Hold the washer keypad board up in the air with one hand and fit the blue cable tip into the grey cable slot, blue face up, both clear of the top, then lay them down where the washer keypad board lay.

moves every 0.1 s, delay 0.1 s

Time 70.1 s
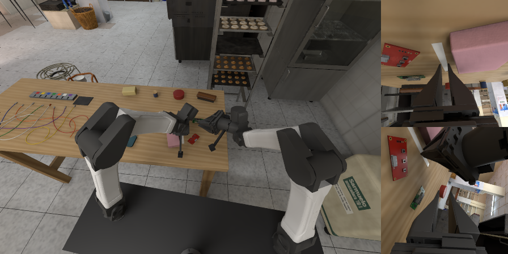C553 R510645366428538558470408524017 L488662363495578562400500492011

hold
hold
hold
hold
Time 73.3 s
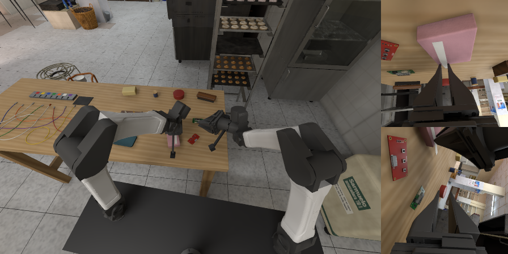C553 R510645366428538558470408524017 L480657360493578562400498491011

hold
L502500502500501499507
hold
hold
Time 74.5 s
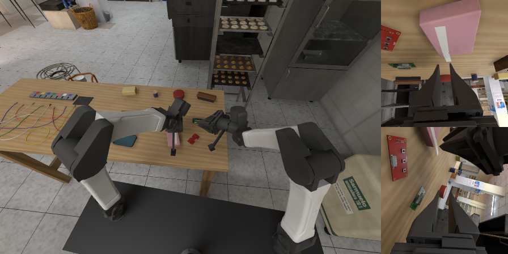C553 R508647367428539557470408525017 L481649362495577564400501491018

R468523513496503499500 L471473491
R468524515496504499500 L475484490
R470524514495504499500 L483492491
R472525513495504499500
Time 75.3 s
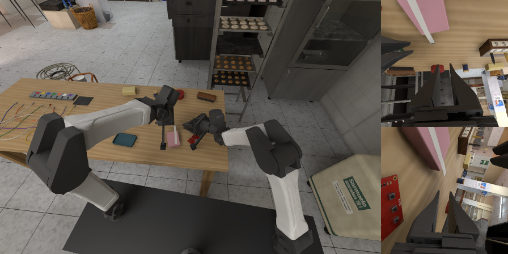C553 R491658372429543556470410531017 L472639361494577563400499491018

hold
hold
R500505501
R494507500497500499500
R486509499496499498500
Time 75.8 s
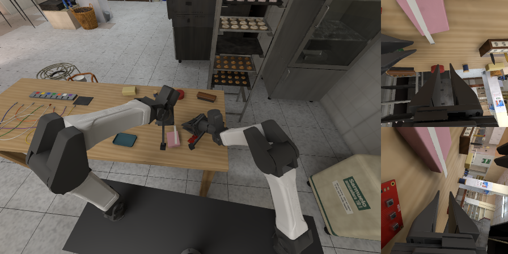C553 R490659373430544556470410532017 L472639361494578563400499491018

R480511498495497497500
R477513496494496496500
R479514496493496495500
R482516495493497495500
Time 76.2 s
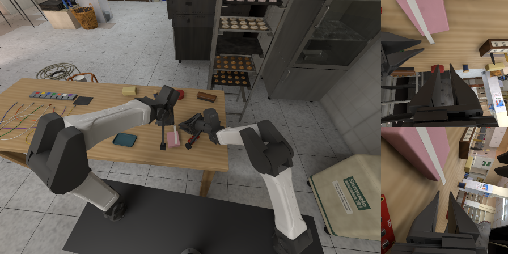C553 R484660373428545553468411532017 L472639361494578563400499491018

R487515495494498495500
R492514495
R497511497497499496500
hold
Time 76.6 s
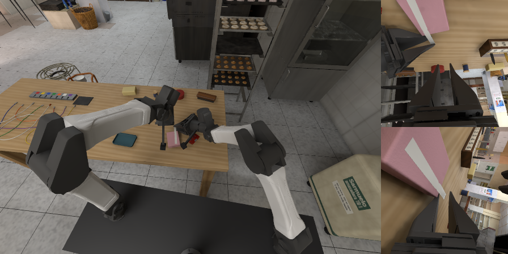C553 R479662372428549549465413535017 L472639361494578563400499491018

R501507499
hold
hold
hold
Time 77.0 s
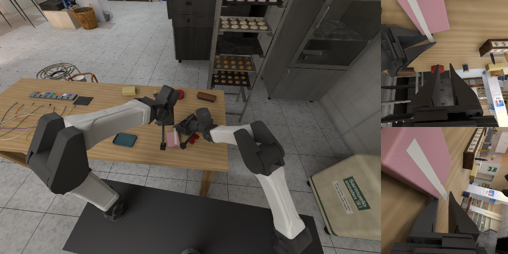C553 R479663372428550548464414535017 L472639361494578563400499491018

hold
hold
hold
R500504497499497499500
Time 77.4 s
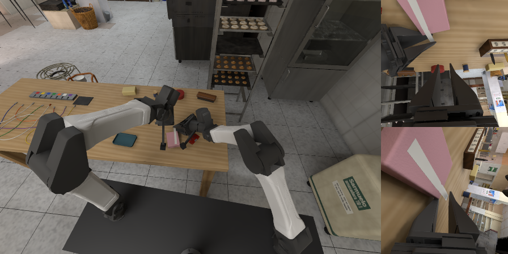C553 R479663372428550548464414535017 L472639361494578563400499491018

R499502495499494500500
R498502494499493500500
R497501492499492501500
hold
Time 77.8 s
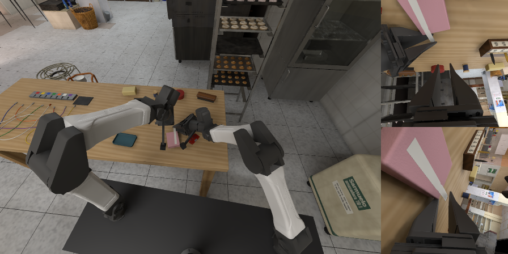C553 R478662372427550546463414534017 L472639361494577563400499491018

hold
hold
hold
hold
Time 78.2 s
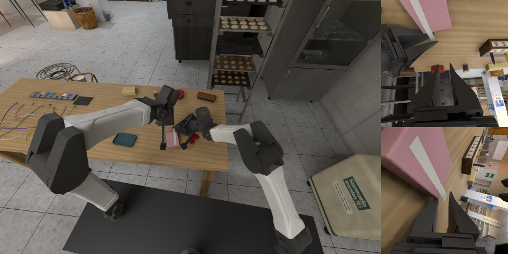C553 R478662371425549544462413533017 L472639361494577563400499491018

R500504498499499499497
hold
R500504498499499499497
hold
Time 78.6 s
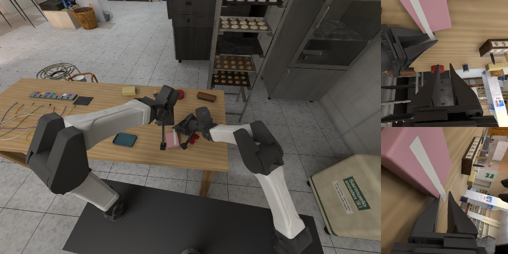C553 R478662371425549543462413533012 L472639361494577563400499491018

R501504498499499499497
hold
R501504498499499499497
hold
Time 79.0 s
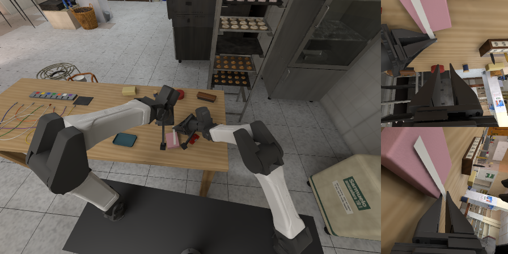C553 R478662371425549543462413533002 L472639361494577563400499491018

hold
hold
hold
hold
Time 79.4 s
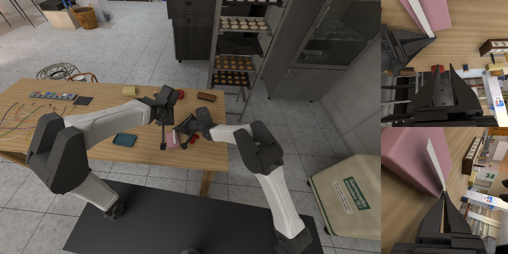C553 R478662371425550543462414533002 L472639361494577563400499491018

hold
hold
R500503498
hold
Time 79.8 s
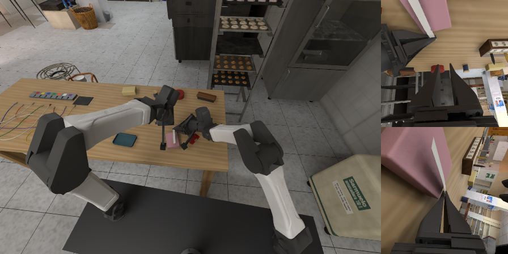C553 R478662371425550543462414533002 L472639361494577563400499491018

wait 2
R505487498
R510471498500499499500
R514460496504498497500
R517458493509496495500
R518469489513494491500
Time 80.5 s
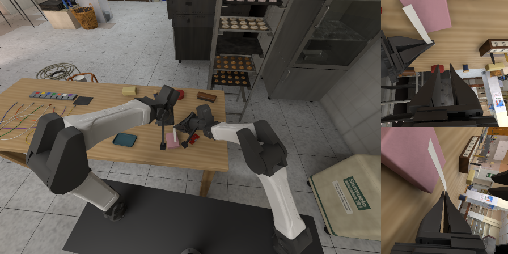C553 R480654371425549545462413531002 L472639361494577563400499491018

R519480487516493487500
R519484487520492484500
R519487487523492482500
R520488487524492481500
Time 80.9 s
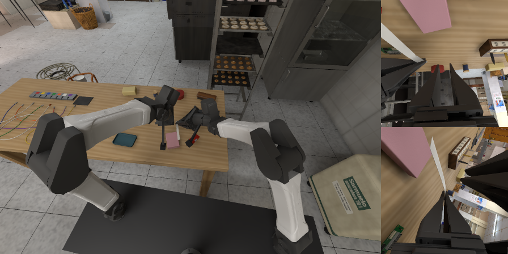C553 R485646367426549547453413516002 L472639361494577563400499491018

R521490488525493481500
R521491487525493481500
R521492486525493481500
R521491487526493481500
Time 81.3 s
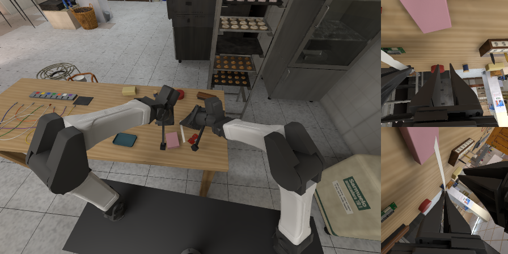C553 R490642362431550552439421495002 L472639361494577563400499491018

R521489487527493481500
R520489487528493481500
R520489486528493480500
R519490486528493480500
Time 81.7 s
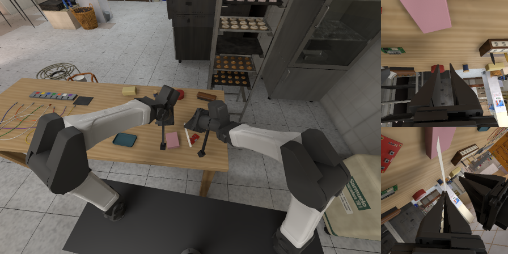C553 R496640356435549558428435475002 L472639361494577563400499491018

R518491487527494480500
R518492486527494480500
R517492486527495479500
R517492486527495479500
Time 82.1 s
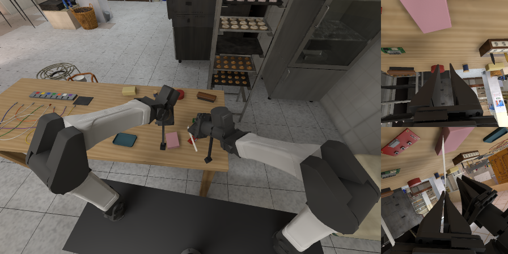C553 R501639349439547564421455458002 L472639361494577563400499491018

R517492486527495479500
R516492486526496479500
R516492485526496478500
R514492485526497478500
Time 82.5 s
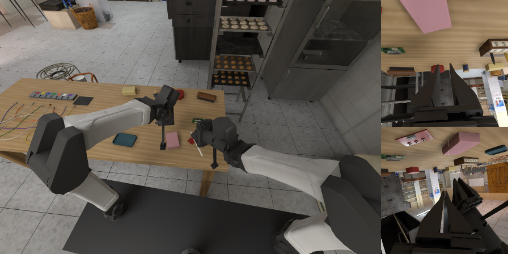C553 R504638342443544570418481446002 L472639361494577563400499491018

R513493486526498478500
R512493486525498478500
R511493487525499477500
R510491488525499477500
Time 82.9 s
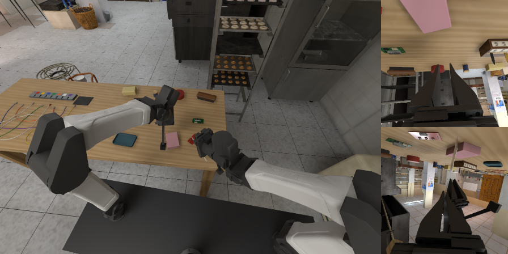C553 R507639334447540575420508440002 L472639361494577563400499491018

R509492489525500477500
R508492489524500477500
R507492489524501477500
R506491490524502477500
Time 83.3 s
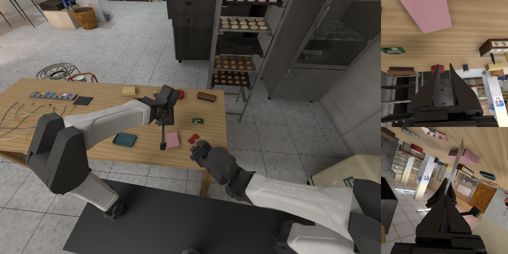C553 R507639328452535580428536441002 L472639361494577563400499491018

R505491491523502476500 L501500499499500500540
R504493493523503476500 L508499506497494499540
R503493494522503475500 L516498513495487498540
R502493496522504475500 L524500515493479498528
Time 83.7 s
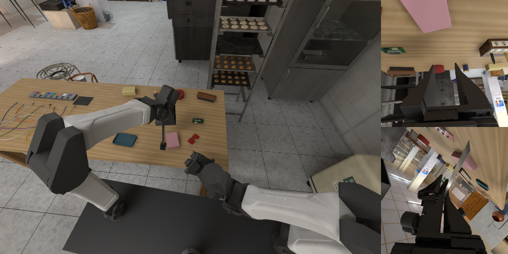C553 R507639324457530585439561449002 L473639362494578562400499491058

R500492497521504475500 L528504509492475498500
R499492499521504475500 L530510498490472498500
R497491500520504475500 L529514489489470499500
R496491502520505476500 L529518482489469499500
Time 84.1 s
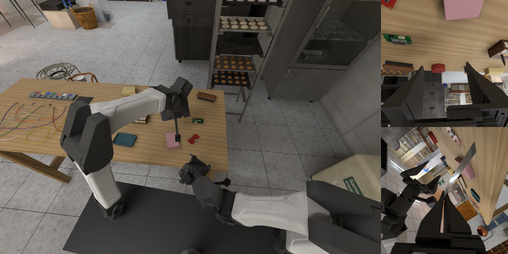C553 R505641321464525590457581461002 L485638368487581557404503473075

R494491504519505475500 L528521477489469499500
R493492506518505475500 L526524472489469500500
R493491507517505475500 L523526470489469500500
R493492509516506476500 L518526470490470500500
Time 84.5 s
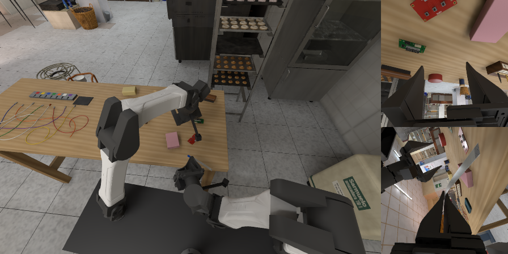C553 R502641321471519594477594475002 L497644364477586545414503450075

R494493509514505477500 L512525472491472500500
R496493508512505481500 L508520476493477499500
R498493506509504486500 L504515482495482499500
L502509488
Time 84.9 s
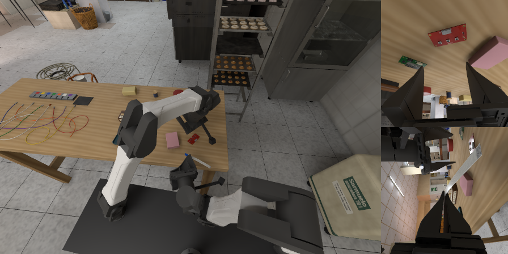C553 R500642324478513597497599486002 L502651358468589532427499432075

hold
hold
hold
hold
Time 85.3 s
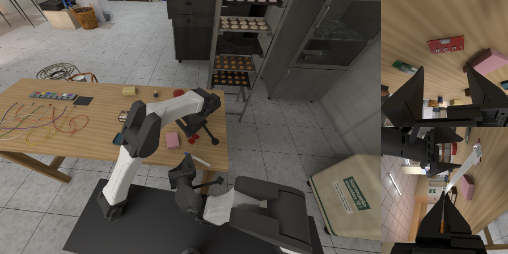C553 R500640324480511597502599489002 L502652356467590529432498426075

L504510497499496499500
L507519496500494499500
L508526496500493499500
L508528498
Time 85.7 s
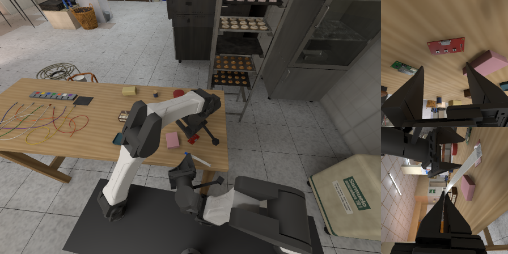C553 R500640324480511597502599490002 L502655355465590527434498425075

L507523501
L506516502
L506510502
L505506502501498498500
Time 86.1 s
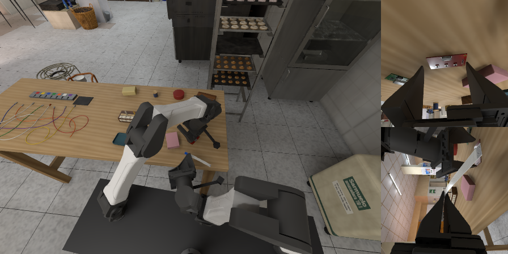C553 R500640324480511597502599490002 L503661355464590526437497423075

hold
hold
L502499500506498494500
L499493498512498491500
